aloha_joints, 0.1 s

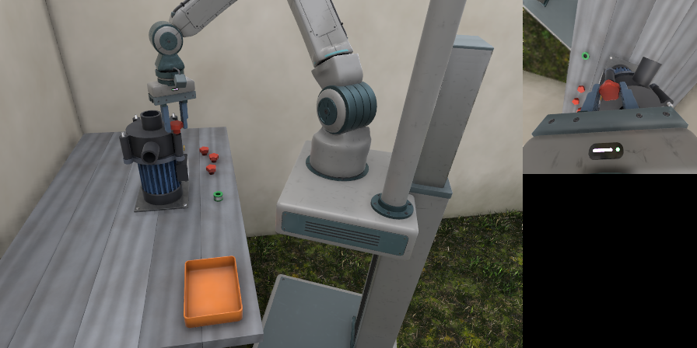R joints 42 33 64 114 -37 56 -101, 496 60 1025, 0 0 -100, 63 78 0, 36. Torso joints 561. Base. Camera 30 814 1401, 24 -82 -52, -96 -29 2
[0.731, 0.582, 1.118, 1.994, -0.638, 0.971, -1.756, 0.33, 0.561, 0.000, 0.000, 0.000]

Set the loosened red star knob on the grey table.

[0.788, 0.671, 1.234, 1.983, -0.743, 1.043, -2.206, 0.24, 0.562, 0.000, 0.000, 0.000]
